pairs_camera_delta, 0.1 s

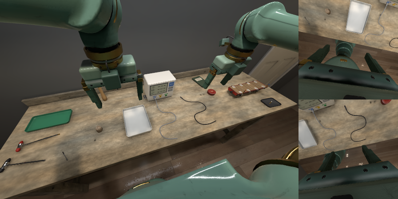R 283 -68 428, -2 62 79, 96 -20 18, 83. L -88 0 301, 0 68 74, 96 -20 19, 110. Camera 1415, 0 -68 -74

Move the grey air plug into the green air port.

R: position x=-44 y=+11 z=+32 rotation rx=+5.5 ry=-1.4 rz=+0.6 grip=-11 | L: position x=+0 y=+0 z=+0
